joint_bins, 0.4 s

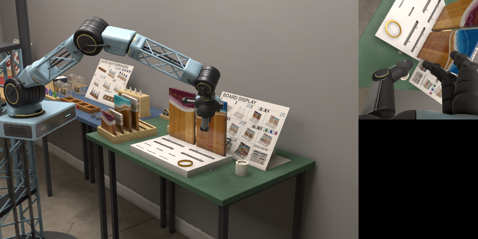R joints 18 54 29 67 14 72 -97, 863 118 234, -14 59 -80, -1 80 60, 23, tips 0 -25 175, 30 87 178, 0 22 178, -30 86 178. Torso joints 526. Base. Camera 1306 -1684 812, -29 91 -29, 95 30 0

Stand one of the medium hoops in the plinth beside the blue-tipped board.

115 128 132 128 125 126 131 38 128 128 128 128 128 128 128 128 128 128 128 128 128 128 128 115
